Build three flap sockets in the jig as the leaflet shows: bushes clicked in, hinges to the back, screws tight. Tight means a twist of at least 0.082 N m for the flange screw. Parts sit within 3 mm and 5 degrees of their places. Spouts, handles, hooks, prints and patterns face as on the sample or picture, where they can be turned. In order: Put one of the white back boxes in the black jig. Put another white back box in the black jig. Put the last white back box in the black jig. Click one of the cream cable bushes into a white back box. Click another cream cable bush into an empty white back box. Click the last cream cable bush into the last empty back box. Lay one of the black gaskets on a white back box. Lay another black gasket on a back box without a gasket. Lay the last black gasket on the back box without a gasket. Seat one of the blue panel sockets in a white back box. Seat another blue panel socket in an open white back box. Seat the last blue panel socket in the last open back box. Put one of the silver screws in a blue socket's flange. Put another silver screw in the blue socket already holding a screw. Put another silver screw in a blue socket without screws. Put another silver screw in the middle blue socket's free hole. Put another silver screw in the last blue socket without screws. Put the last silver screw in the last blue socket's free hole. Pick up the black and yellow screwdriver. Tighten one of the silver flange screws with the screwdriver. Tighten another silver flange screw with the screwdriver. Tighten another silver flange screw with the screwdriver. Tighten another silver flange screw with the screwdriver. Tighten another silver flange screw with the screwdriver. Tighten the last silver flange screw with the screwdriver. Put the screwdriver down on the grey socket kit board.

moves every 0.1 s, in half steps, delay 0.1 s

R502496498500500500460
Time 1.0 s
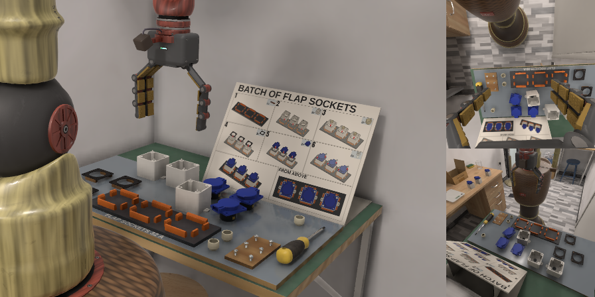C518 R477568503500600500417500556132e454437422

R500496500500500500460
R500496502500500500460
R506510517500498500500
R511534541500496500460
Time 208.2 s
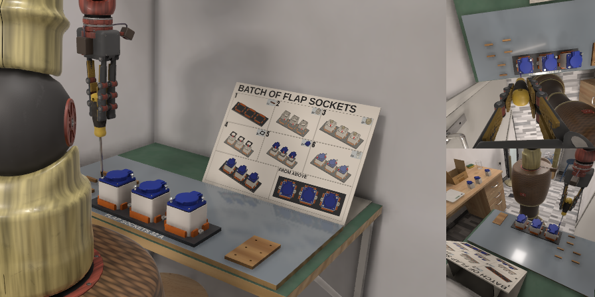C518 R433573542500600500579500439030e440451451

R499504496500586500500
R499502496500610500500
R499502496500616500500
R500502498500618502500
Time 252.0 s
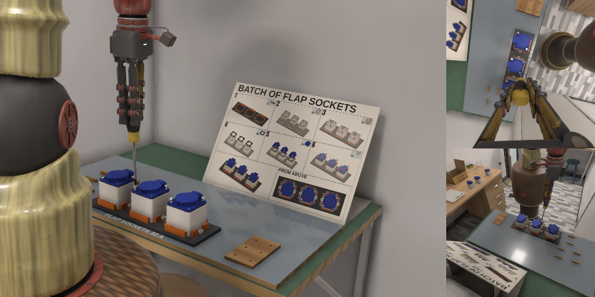C518 R454571528500600500470500405030e448445440

R500502498500580500500
R502502498500602500500
R502500500500606500500
R502500500500606500500
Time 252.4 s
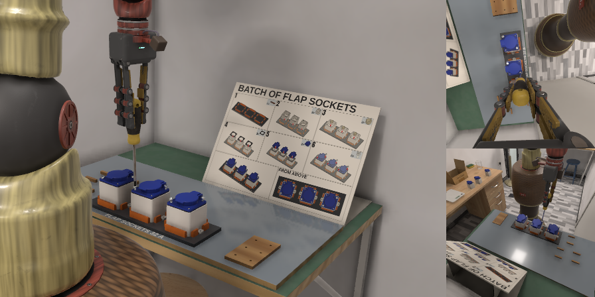C518 R454572528500600500430500429030e448445440

R502500498500606500500
R502500498500606500500
R504500497500608500500
R504500497500608500500
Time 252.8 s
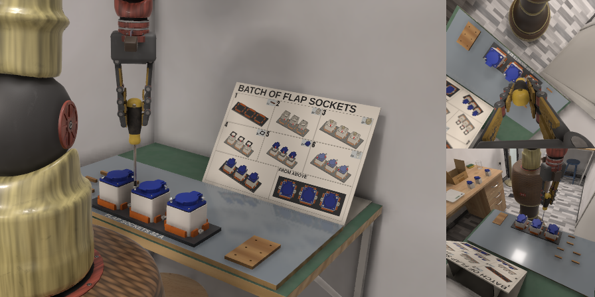C518 R455572528500600500400500495030e448445441

R503500495502608500500
R503500495502606500500
R503500495500606500500
R502500498500606500500
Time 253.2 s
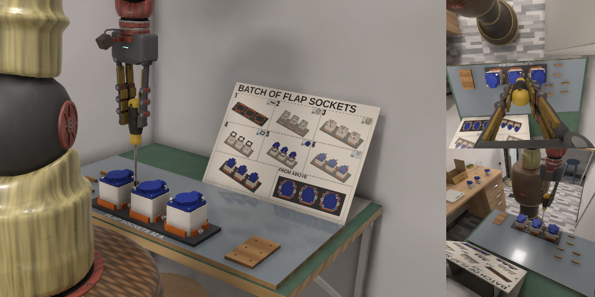C518 R455572528500600500424500565030e448445441

R501500496500608500500
R501500496502608500500
R503500493502606500500
R501500496500606500500
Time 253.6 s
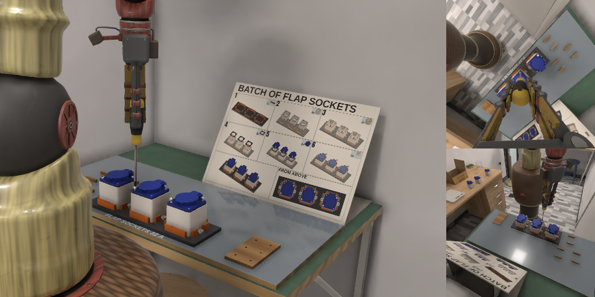C518 R455572528500600500489500599030e449445441

R501500496500606500500
R501500496500608500500
R501500494502600500500
R501500494502566500500
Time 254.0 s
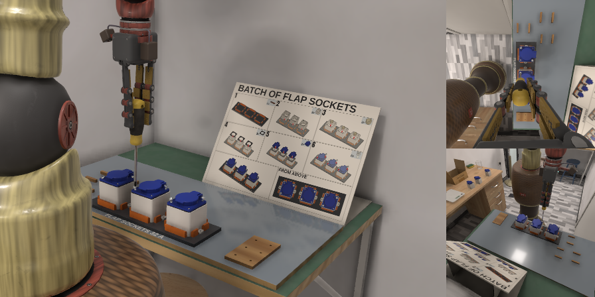C518 R455572528500600500559500581030e449445441

hold
hold
R502500498500500500500
hold
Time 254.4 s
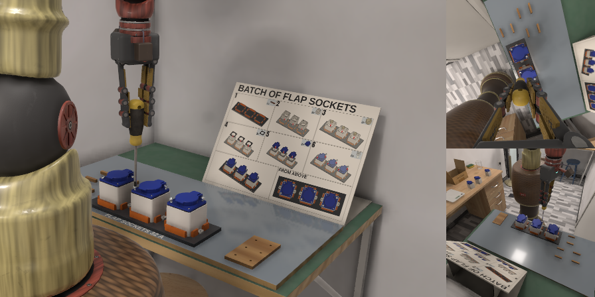C518 R455572527500600500580500560030e449445440

R502496498
R501490496
R502488498500474500500
R502488498500432500500
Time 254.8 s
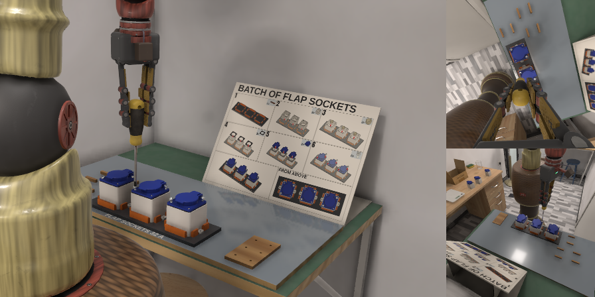C518 R455572528500600500580500560030e449445440

R500494498500398500500
R500496498500386500500
R500496500500386500500
R500496500500386500500
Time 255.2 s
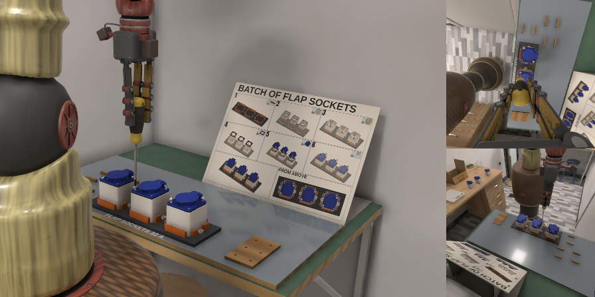C518 R455571528500600500532500595030e449445440

R500496498500386500500
R500496498500386500500
R500496498500386502500
R500496498500384502500
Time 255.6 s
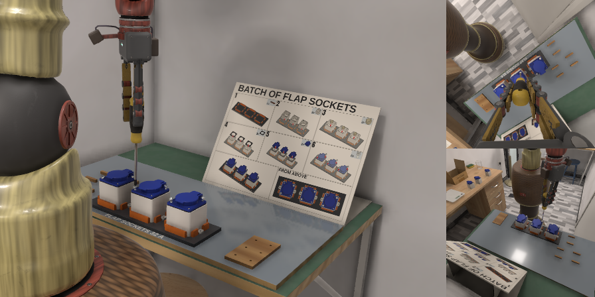C518 R455571528500600500454500589030e448445440

R499496496500384500500
R499496496500386500500
R497496496500386500500
R499496496500384500500
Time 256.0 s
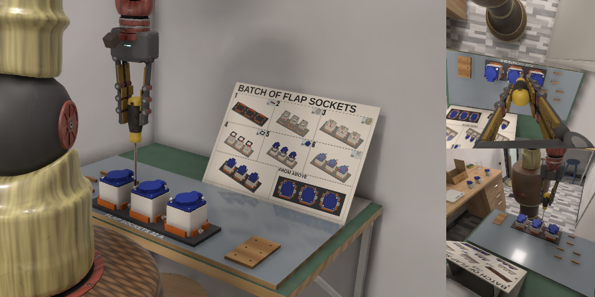C518 R455571528500600500404500528030e448445440

R499496496500384500500
R499496496500386500500
R499496496500386500500
R499496494502384500500
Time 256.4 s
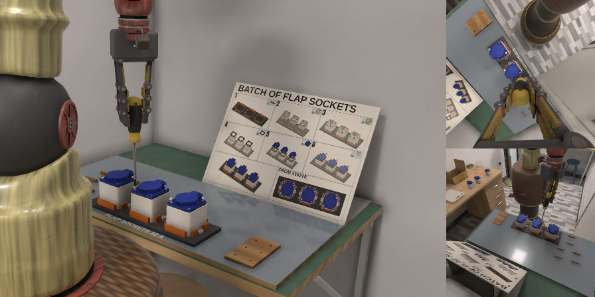C518 R455571528500600499413500450030e448445440

R501496494500384500500
R501496494500384500500
R501496496500386500500
R501496496500386500500
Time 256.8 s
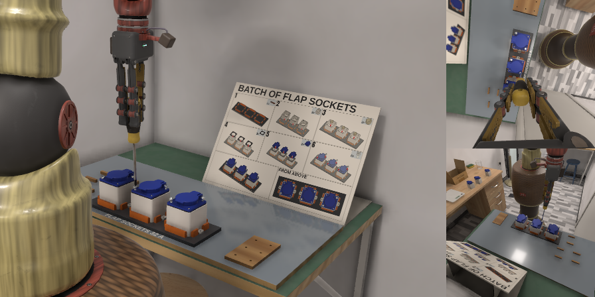C518 R454571528500600500476500403030e448445440

R501496496500384500500
R501496496500384500500
R503498495500410502500
R503504495500452502500
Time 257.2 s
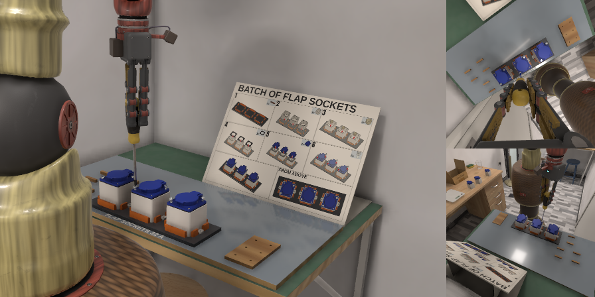C518 R455571527501600500554500416030e448445439

R501508496500510500500
R500504498500566500500
R500500498500602500500
R500500498500614500500
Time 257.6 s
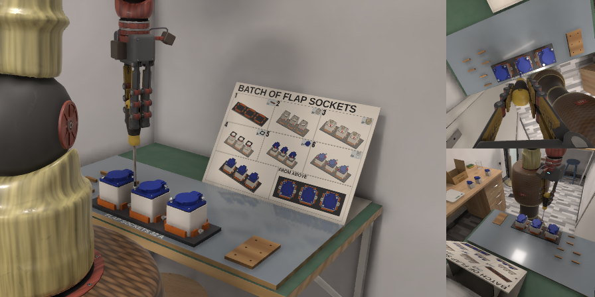C518 R455572527500600500555500417030e448445440

R500500498500616500500
R500500498500616500500
R500500498500618500500
R500500498500618500500
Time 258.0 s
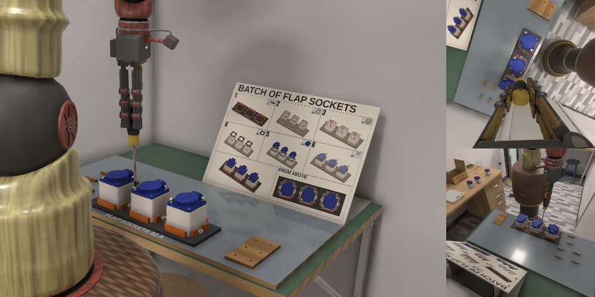C518 R455572528500600500479500402030e448445440

R500500498500616500500
R502500498500616500500
R502500498500618500500
R502500498500618500500
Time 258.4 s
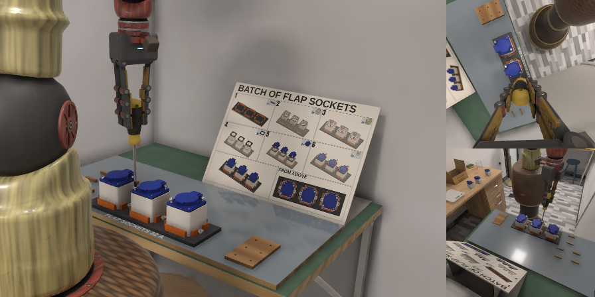C518 R455572528500600500415500447030e448445441

R502500498500616500500
R501500496502616500500
R503500495502618500500
R503500495502618500500
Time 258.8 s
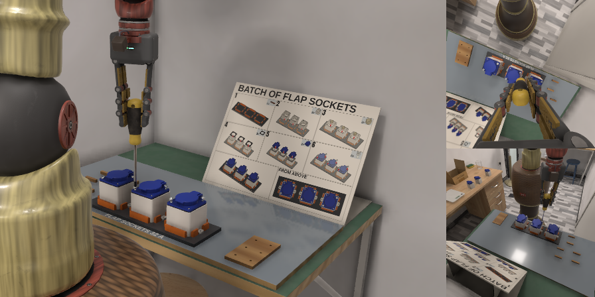C518 R455572528500600500403500525030e448445441

R504500497500618500500
R502500498500616500500
R501500496500616500500
R501500494502616500500
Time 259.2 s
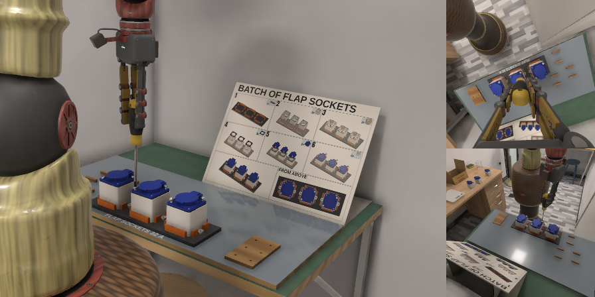C518 R455572528500600499452501588030e449446441

R501500494502618500500
R501500496502618500500
R501500496500618500500
R501500496500616500500
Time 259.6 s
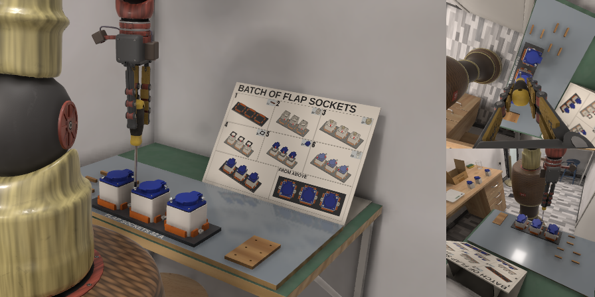C518 R455572528500600500530500595030e449445441

R501500496502592500500
R501500496502550500500
R501500496
hold
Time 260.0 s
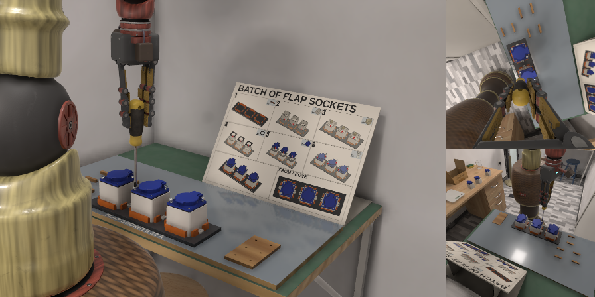C518 R455573528500600500579500561030e449445440

hold
R501494496
R501488496500494500500
R502488498500456500500
R500490498500414500500
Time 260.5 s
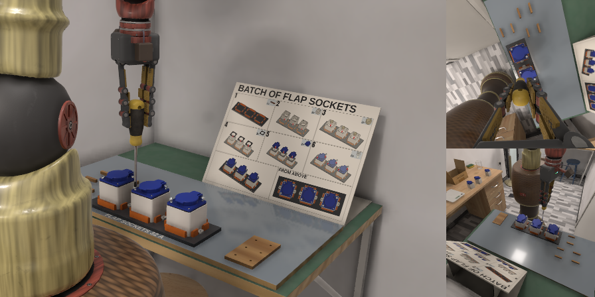C518 R455572527500600500579500561030e449445440

R500494498500390500500
R500496500500386500500
R500496500500384500500
R500496498500384500500
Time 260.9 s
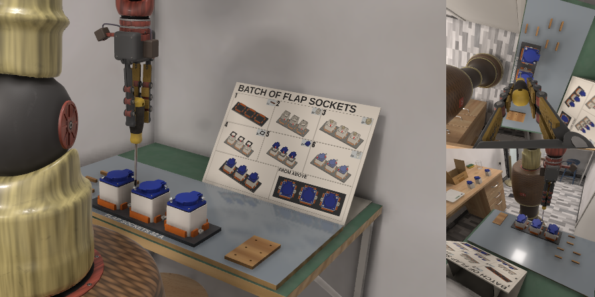C518 R455571528500600500523500597030e449445440

R500496498500386500500
R500496498500386500500
R500496498500384502500
R500496498500384502500
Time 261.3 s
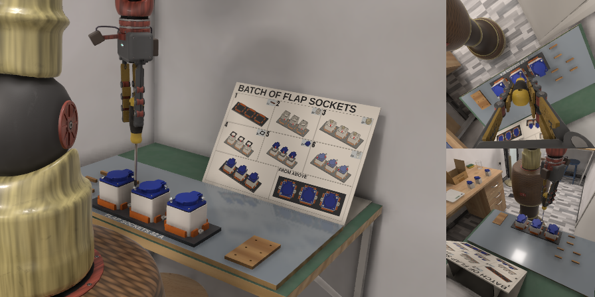C518 R455571528500600500446500584030e448445440

R499496496500386500500
R499496496500386500500
R497496496500384500500
R499496496500384500500
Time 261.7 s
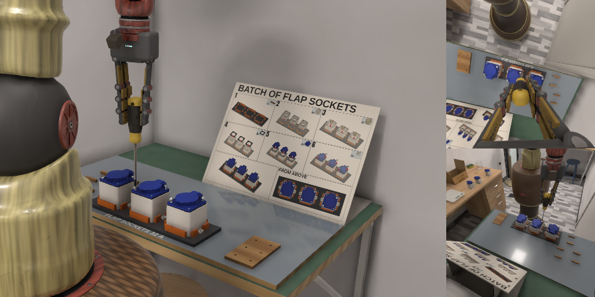C518 R455571528500600500402500519030e448445440

R499496496500386500500
R499496494500386500500
R499496494502384500500
R501496494502384500500
